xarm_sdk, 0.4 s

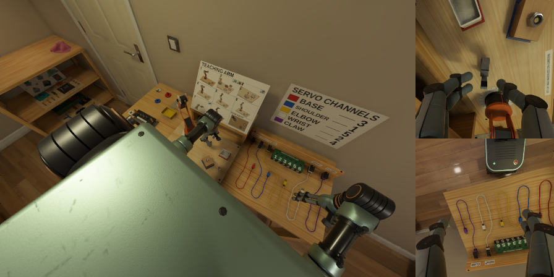R 433 -238 221, 0 0 -100, 0 100 0, 126, tips 0 -75 146, 12 74 147, -12 74 147. L 462 356 94, 4 14 -99, -97 24 -1, 42, tips 0 30 145, 12 -29 147, -12 -29 146. Base. Camera 104 46 879, 38 34 -86, 66 -75 0
right.set_servo_cartesian([433.1, -237.8, 221.2, -179.9, -0.1, 180.0])
right.set_gripper_position(850)
right.move_thumb(0.0, -74.9, 145.6)
right.move_index(11.5, 73.7, 146.7)
right.move_middle(-11.5, 73.7, 146.7)
left.set_servo_cartesian([461.7, 355.5, 94.0, -179.7, 8.2, -103.6])
left.set_gripper_position(281)
left.move_thumb(0.0, 29.8, 145.2)
left.move_index(11.5, -29.1, 146.5)
left.move_middle(-11.5, -28.9, 146.4)
base.move(0.0, 0.0, 0.0)

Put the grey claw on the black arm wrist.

right.set_servo_cartesian([433.0, -237.9, 221.3, -179.9, -0.1, 180.0])
right.move_index(11.5, 73.6, 146.8)
right.move_middle(-11.5, 73.6, 146.8)
left.set_servo_cartesian([462.5, 355.6, 69.5, -179.7, 8.2, -104.1])
left.set_gripper_position(282)
left.move_thumb(0.0, 29.9, 145.2)
left.move_index(11.5, -29.9, 146.3)
left.move_middle(-11.5, -29.0, 146.4)
base.move(0.0, 0.1, 0.0)
